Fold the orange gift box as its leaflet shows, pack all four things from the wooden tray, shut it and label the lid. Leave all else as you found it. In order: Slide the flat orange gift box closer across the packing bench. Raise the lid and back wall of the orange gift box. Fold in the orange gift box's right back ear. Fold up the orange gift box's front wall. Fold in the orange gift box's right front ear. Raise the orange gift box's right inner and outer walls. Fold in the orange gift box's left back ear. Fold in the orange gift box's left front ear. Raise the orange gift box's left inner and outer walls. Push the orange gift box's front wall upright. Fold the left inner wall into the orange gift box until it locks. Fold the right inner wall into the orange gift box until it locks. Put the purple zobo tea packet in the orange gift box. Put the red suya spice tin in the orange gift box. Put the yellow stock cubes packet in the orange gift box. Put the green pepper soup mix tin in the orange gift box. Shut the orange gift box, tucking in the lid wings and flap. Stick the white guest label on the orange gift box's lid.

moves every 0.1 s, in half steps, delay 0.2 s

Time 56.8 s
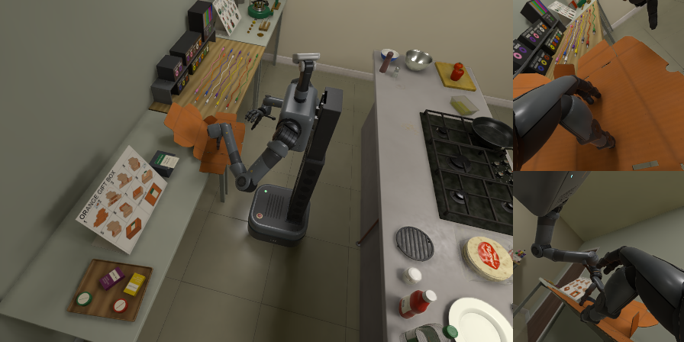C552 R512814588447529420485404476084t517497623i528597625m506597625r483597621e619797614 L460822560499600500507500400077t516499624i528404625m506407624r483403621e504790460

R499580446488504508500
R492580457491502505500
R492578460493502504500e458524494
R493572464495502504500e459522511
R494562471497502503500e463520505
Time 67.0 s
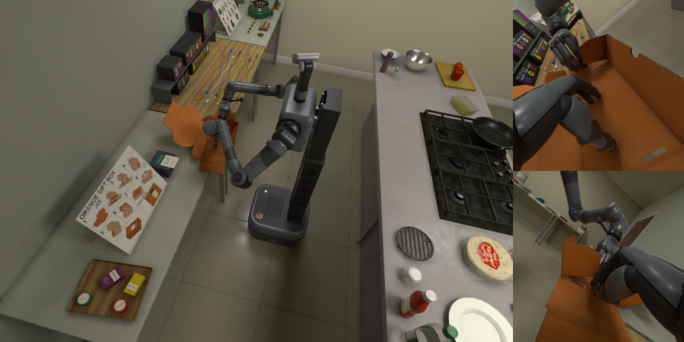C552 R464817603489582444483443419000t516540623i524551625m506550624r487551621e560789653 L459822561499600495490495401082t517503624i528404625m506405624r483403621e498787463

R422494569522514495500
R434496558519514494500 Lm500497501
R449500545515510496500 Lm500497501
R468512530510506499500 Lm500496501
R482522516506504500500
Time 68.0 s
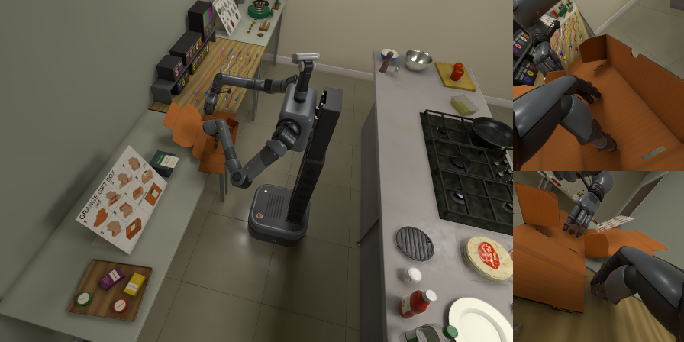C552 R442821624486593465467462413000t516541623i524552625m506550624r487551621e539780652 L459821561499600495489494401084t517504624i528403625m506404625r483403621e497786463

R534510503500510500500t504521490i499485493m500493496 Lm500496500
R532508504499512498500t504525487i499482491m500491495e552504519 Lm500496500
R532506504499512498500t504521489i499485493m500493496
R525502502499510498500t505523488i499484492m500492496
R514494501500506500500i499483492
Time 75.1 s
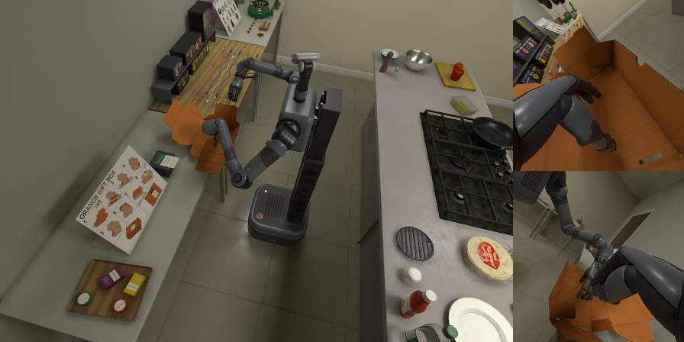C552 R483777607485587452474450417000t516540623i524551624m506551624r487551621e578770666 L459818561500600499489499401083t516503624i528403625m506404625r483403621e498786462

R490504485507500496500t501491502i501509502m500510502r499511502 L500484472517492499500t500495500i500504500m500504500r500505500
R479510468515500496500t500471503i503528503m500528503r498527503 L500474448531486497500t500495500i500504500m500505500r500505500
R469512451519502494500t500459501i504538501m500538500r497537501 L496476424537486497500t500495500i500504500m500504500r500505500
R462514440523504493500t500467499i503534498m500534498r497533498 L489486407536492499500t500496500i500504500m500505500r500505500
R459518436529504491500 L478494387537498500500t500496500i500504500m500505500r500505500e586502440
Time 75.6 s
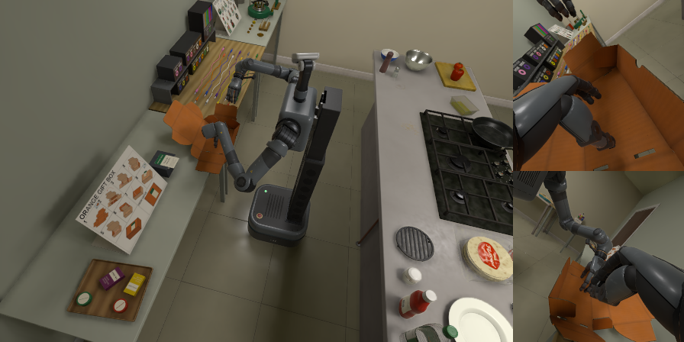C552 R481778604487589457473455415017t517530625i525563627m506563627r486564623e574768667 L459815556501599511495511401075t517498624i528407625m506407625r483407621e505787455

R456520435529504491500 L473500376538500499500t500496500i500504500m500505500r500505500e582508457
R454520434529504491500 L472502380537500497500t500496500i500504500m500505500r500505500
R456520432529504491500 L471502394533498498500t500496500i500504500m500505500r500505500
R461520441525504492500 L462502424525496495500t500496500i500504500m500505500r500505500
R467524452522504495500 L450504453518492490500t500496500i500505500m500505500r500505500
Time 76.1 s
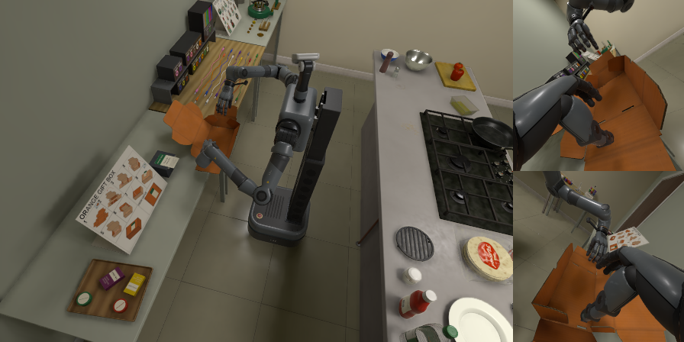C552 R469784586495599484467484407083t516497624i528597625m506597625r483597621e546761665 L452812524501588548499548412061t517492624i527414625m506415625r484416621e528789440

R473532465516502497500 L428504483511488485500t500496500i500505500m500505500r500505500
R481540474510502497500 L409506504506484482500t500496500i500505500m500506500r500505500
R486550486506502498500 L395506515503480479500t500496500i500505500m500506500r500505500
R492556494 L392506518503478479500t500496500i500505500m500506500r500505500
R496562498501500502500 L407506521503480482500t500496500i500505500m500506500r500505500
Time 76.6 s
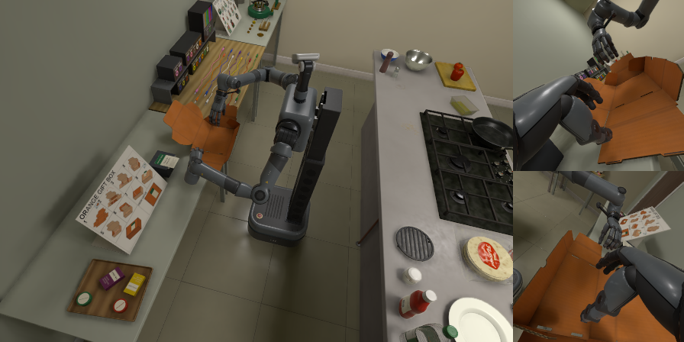C552 R462791577500600500464500407084t516497624i528597625m506597625r483597621e533762658 L437813517504581559512558419049t517487624i527420625m506423625r485423621e519791446

R497566500 L430508525501484483500t500496500i499505500m500506500r500505500
R497566503 L454510539503490485500t500496500i499506500m500506500r500505500
R497562503 L472514550504492486500t500495500i499506500m500506500r500505500
R497554500 L487516558502492490500t500495500i499506500m500506500r500505500e487502524
R500544500 L495514556499492493500t500495500i499506500m500506500r500505500
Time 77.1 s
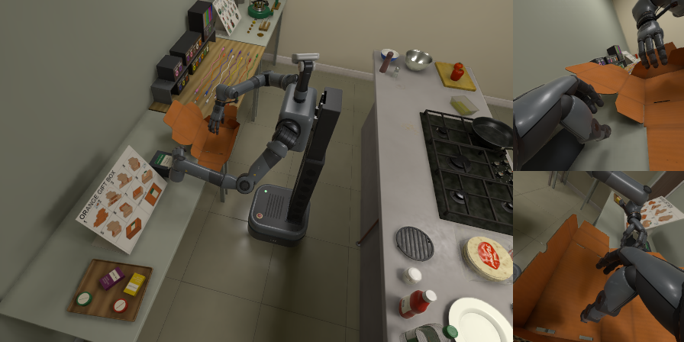C552 R460808576500600501464501407084t516497624i528597625m506597625r483597621e534769656 L415815524510578562534556424034t517481624i526429625m506432625r485431621e502788458

R500524500 L501510536t500495500i499506500m500506500r500505500
Lt500495500i499506500m500506500r500505500
Lt500495500i499506500m500506500r500505500
Lt500495500i499506500m500506500r500505500
Lt500494500i499507500m500505500r500505500
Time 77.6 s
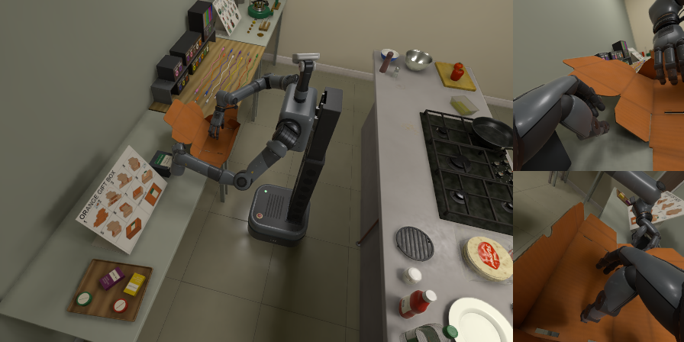C552 R460817576500600501464501407084t516497624i528597625m506597625r483597621e535772655 L413817534511578562541553426017t517473624i525438625m506442625r486439621e500788462

Lt500494500i499507500r500505500
Lt500494500r500505500
R500498500 Lt500494500i500503499m500501499
Lt500494500
Lt500497499
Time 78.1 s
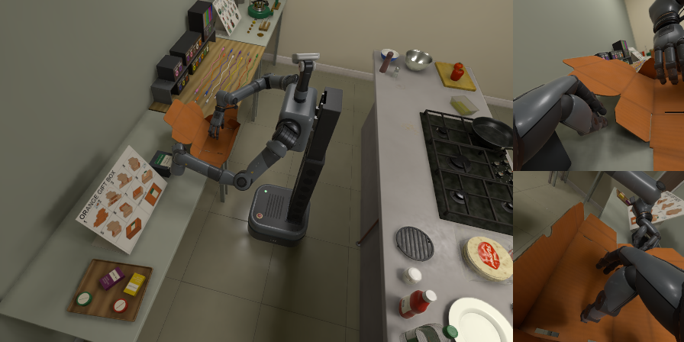C552 R460817576500600501464501407084t516497624i528597625m506597625r483597621e535772655 L413817535511578562541553426000t517465624i524447626m506449625r487446621e500788462

Lt501492497i500505498m500502499
Lt502482492i499511495m500505497
R500506500 Lt502480491i499513494m500505497
R501514502 Lt501489496i499508497m500502499
R501520502 Lt501499499i500502499m500500501
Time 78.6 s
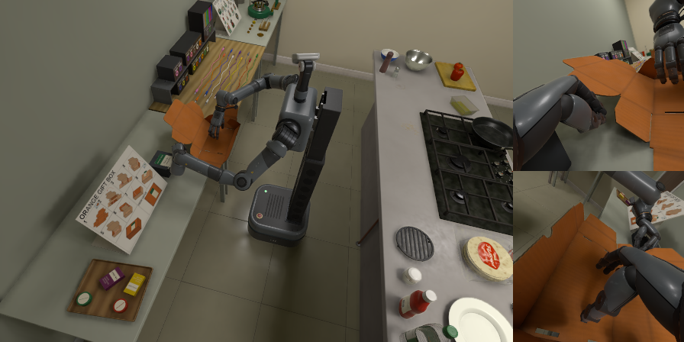C552 R460817576500600501464501407084t516497624i528597625m506597625r483597621e536772655 L413817535511578562541553426000t517459623i524449625m506450624r487448621e500788462

R500522500 Lt500501500i500501500m500499501
R500522500500502500500
R500522500
R501522502m500501500 Li500502499
hold
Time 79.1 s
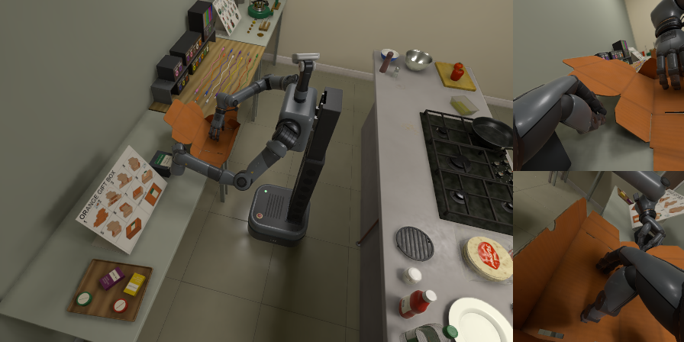C552 R460821576500600501464501407084t516497624i528597625m506596624r483597621e536774654 L413817535511578562541553426000t516460623i524448625m506450624r487448621e500788462

Rm500502501
hold
Rm500502502
Rt501500500m500503502 L514508498504502499500t501498500
L539512493507506499500i500503499
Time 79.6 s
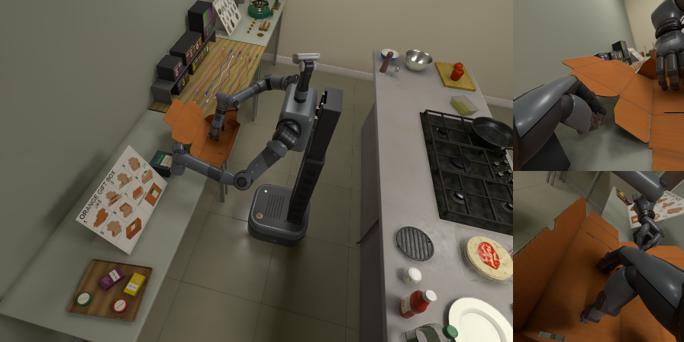C552 R460822576499600500463499407083t516497624i528597625m506596623r483597621e537775654 L413817535511578562540554426000t516460623i524448625m506450624r487448621e500788463

Rt501500499 L562514487511510501500
L574514485514512501500
Rm500504502 L582514488511516507500t501495498i499507498m500503499r500504500
L585516496504522515500t501494498i500506498m500502499r500501500
Rt501501501 L575508502502526524500t501493498r500499500
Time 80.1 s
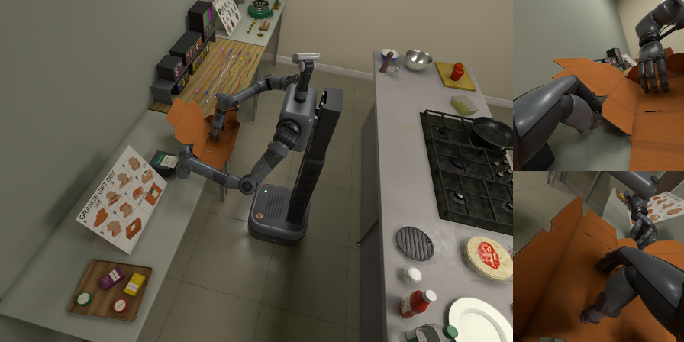C552 R460822575498600499464499407084t517496623i528597625m506596624r483597621e537775655 L425818533514574566535558427000t517460623i524448625m506450624r487448621e508792458

L560506512500526528500t501492498i500505498e525506486
L546506529500524534500t501491497i499506497r500499500
L530506548501522541500t502490496i499507497m500502498
Rm500504501 L513506562504518541500t502489496
Rm500505501 L497506565503514537500t501497499i500503499m500500501
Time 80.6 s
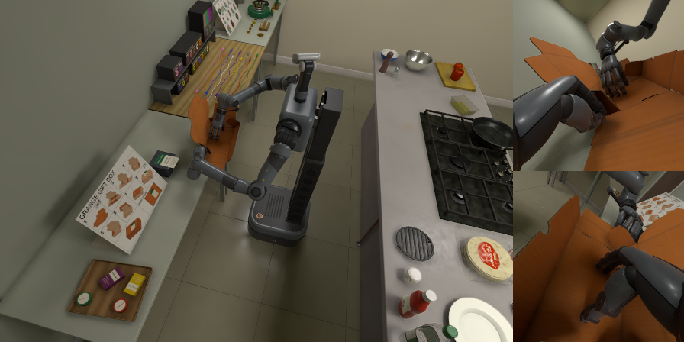C552 R460821575498600499464498407084t517496624i528597625m506596625r483597621e537775655 L444820534510576564504564423000t516459623i524449624m506450624r487448621e518796454

L486506561503510531500t501500500i500502500m500500501
Rt500501500 L480504556504508526500i500502499
L480504541501504517500t500499499
Rt499501500m500505501 Li500502499
Rt499500500 L500502487499500496500
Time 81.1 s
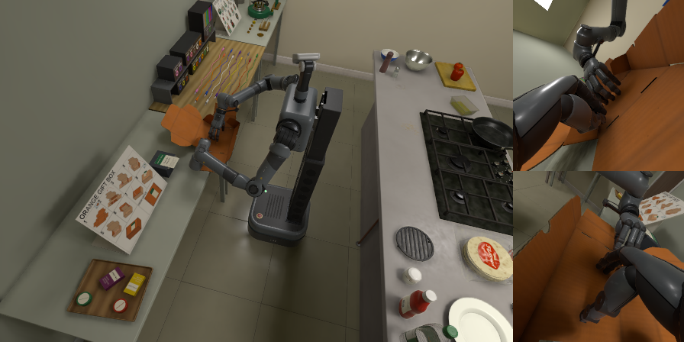C552 R460821576498600499463498407084t518497624i528597625m506597625r483597621e537775655 L443821552492574567472563427000t517460623i524449625m506450625r487450620e514799463

L510500460499500483500
L520500436498500476500
Rt499500500 L528500419499500474500
L538500405502502477500
L547502395504502483500e553486445
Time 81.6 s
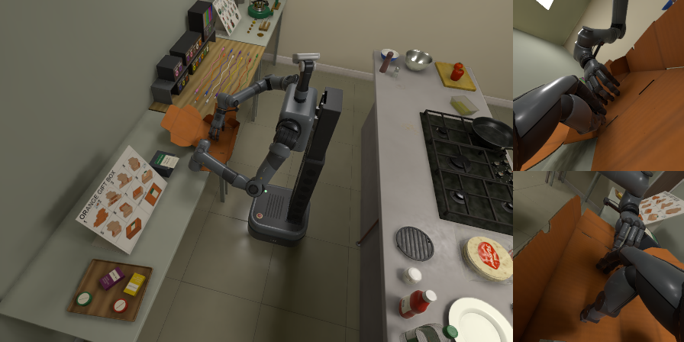C552 R460821576498600499463498407084t517497624i528597625m506597625r483597621e537775655 L445821545498575566477564426000t516460622i524449625m506450625r487448621e517799459

L550502398507502486500i500503499
Rt498500500 L549502409508502491500
R501520502 L551502428507502496500
L561504448507502505500t501497500i500502499
L580506464508502512500
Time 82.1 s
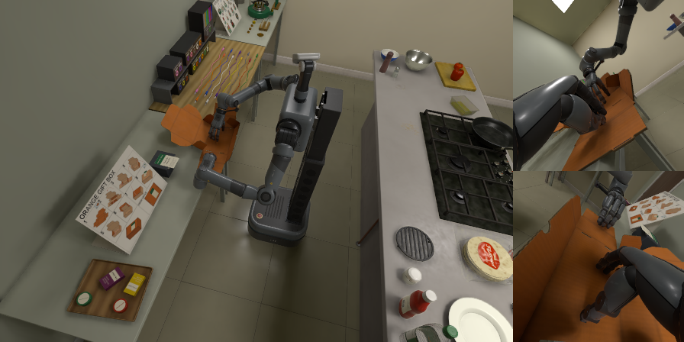C552 R460821576498600499463498407084t517497624i528597625m506597625r483597621e537775655 L458820519509572569486569429000t516460623i524449625m506450625r487448621e531796446

L597506473508502519500e605492482
L598506480508500522500e607488488
Rm500505500 L586504487508500519500e594486496
Rt499500500 L567504501507498515500
L545504519505494509500
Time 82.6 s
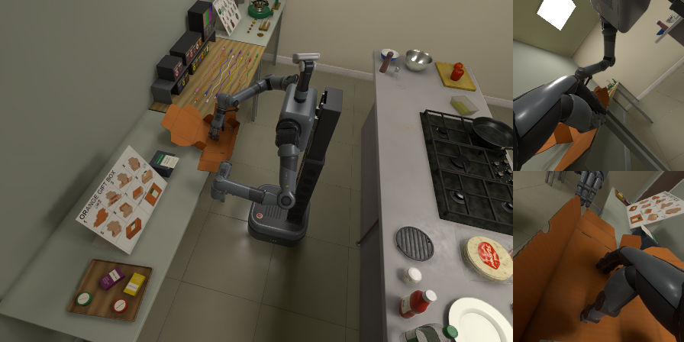C552 R460821576498600499463498407084t517497624i528597625m506597625r483597621e537775655 L481821508500568574477572434000t517460623i524448625m506450625r487448621e556794441

Rm500505501 L525502536501490504500
L509500550498486501500
L487500553499488498500
Rt499499500 L465500543499494496500
L442500531499502496500
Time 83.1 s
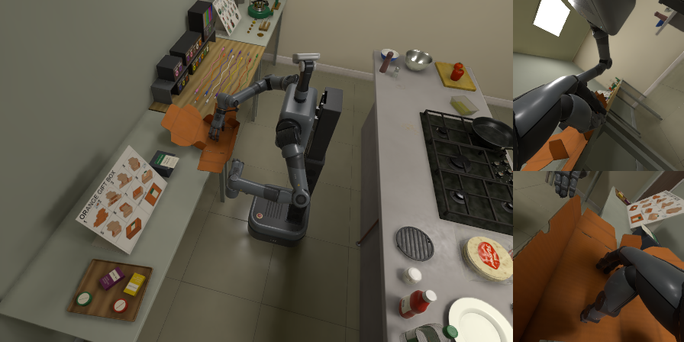C552 R460822576498600499463499407084t517497624i528597625m506597624r483597621e537775655 L492821516488565575477572434000t517460623i524448625m506450625r487448621e572793445

L424500522496506495500
L415500520495508494500t500498499
Rt499499499 L413500518496510493500
L422498522495508491500
L438498529491506486500
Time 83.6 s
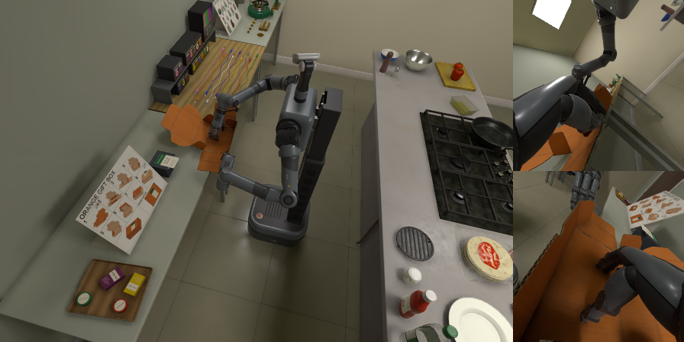C552 R460822576498600499463499407084t517497624i528597625m506597624r483597621e537775655 L475821524494568573477571433000t516460623i524448625m506450625r487449621e549799447

L461498541488504479500e433494504
L483498554484502469500
Rt499500500 L501498560483500462500
L515498561486498462500
L525498555490498469500
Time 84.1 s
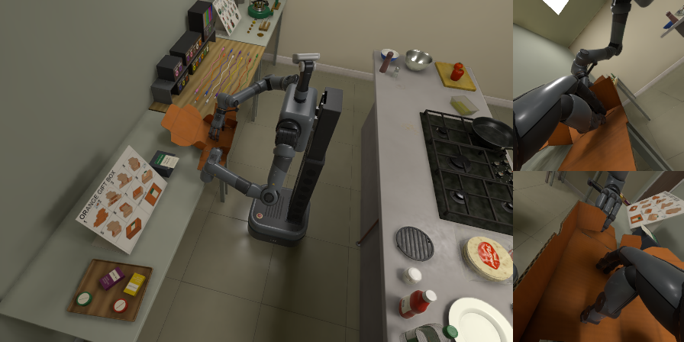C552 R460822576498600499463498407085t517496623i528597625m506597624r483597621e537775655 L465820533509574567485568428000t516460623i524448624m506450624r487449621e533798449

Rm500506502 L532500547494500474500
L524500532497500481500i500501500
Rt499500501 L510500515
Rt500500501 L492500491501498507500
L474498467501498523500
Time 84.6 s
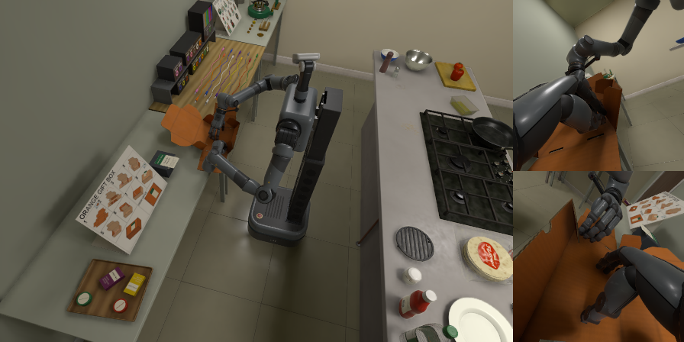C552 R460821576498600499463498407085t516496623i528597625m506597625r483597621e537775655 L472819546530574560503562422000t516460623i524449624m506450625r487449621e529799451

Rt501500500m500504500 L466494445502494533500i500503499
Rt501504501i500497501m500501500 L465492430504492533500
Rt501509501i500495501m500499500 L475490414508488525500
Rt501511501i500494500m500498500 L490488398512484511500
Ri500496500 L504488390518482503500e569488476
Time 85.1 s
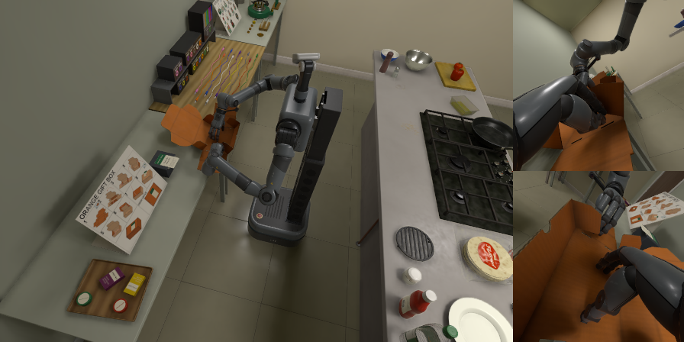C552 R460822576498600499463498407084t516496624i528596625m506597625r483597621e537775655 L466818536512577562494563423000t516460623i524449625m506450625r487449621e533797447

L508492386523482499500
Rt501507501i500499501m500498501 L512504390527480501500
Rt501504500 L518524398533478501500
Rt501502500i500501500m500499501 L523540415533480501500
Rt500501500 L519546439530484501500
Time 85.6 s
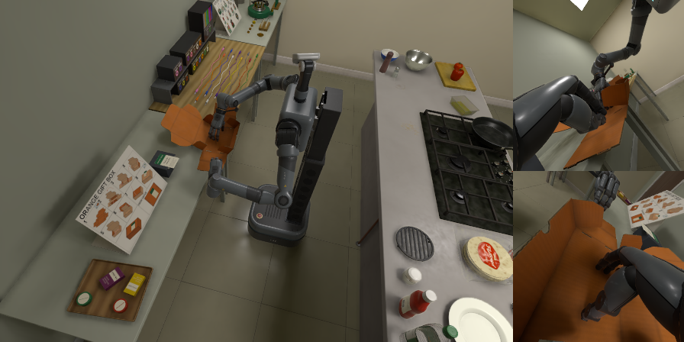C552 R460822576499600500463499407080t516499624i528594625m506597624r483597621e537774654 L466815507495565576502576435000t516460623i524449625m506450625r487449621e551796443

Rt501500500i500502499 L513552466525488502500
L507562489520490502500
Rt500499500m500500501 L501566504514492501500e488520526
Ri500501500 L499566511513494502500
L499552508508496501500
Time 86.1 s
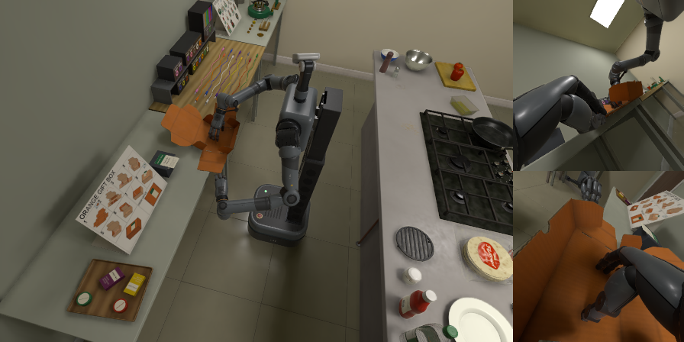C552 R460822576499600500463499407081t516498624i528595625m506596624r483597621e537775654 L470827493482543588509590457000t516460623i524449625m506450625r487449621e559801451

L500524506
L498506501500500500500
hold
hold
L505500522500496500500
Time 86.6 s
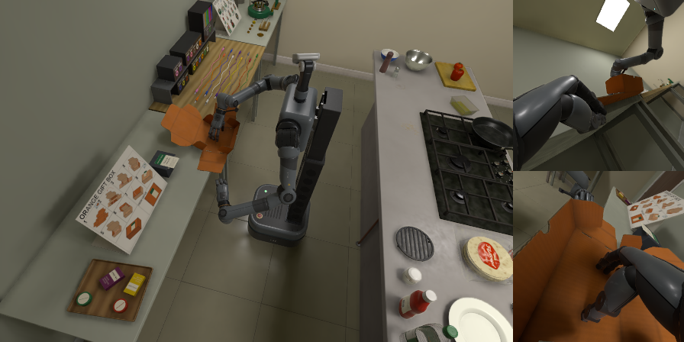C552 R460822576498600500463499407082t516498624i528596625m506596624r483597621e537775654 L471837495478537590509593464000t516460623i524449625m506450625r487449621e556804456

L514502541500494500500
Rm500501501 L517502545499494498500
L515500540499494498500
L509492526
L503482513500498500500
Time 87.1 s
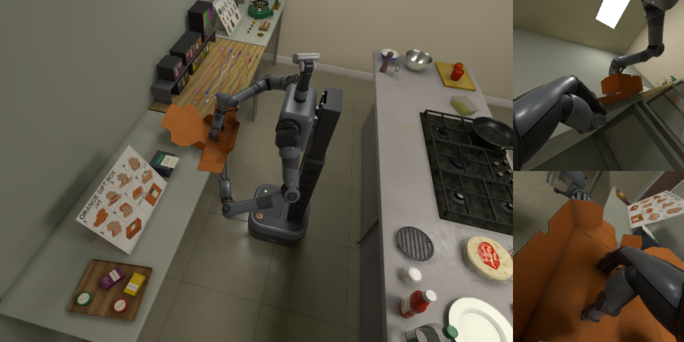C552 R460822576498600500463499407082t516498624i528596625m506596624r483597621e537775654 L474837503475538589510593464000t516460623i524449625m506450625r487449621e562805459

L500474503e512494490
Re498498501 L499468498
L496464498500504500500
L494458500500508500500
L493446504497512500500
